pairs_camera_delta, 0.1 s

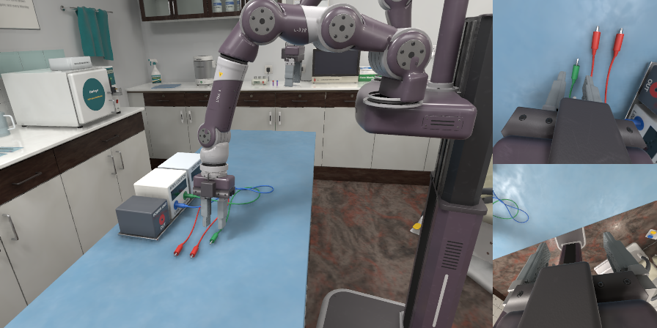R 172 -307 1141, -2 92 40, 39 -36 85, 94. L -82 149 791, -2 98 18, -95 -7 30, 32. Base. Camera 482, -4 -93 -37

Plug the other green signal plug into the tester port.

R: position x=+0 y=+0 z=+0 | L: position x=+0 y=+2 z=-1 rotation rx=-0.5 ry=-0.7 rz=-0.3
